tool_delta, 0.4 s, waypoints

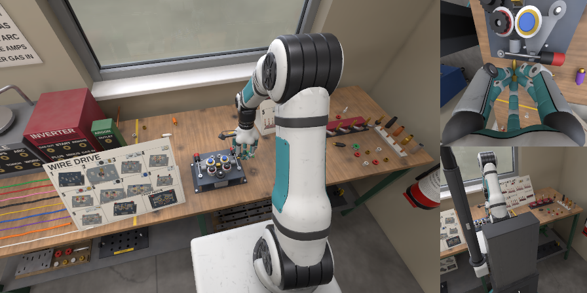R 107 732 508, 5 97 -26, 65 17 74, 9, tips 0 -14 145, 16 -4 145, 9 10 146, -6 8 146, -10 -4 146. Base. Camera 1702, 0 80 60, 100 0 0

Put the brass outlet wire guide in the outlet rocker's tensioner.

R500500503500500500511t500521486i468508476m475473470r520472471l533516470 B500500500
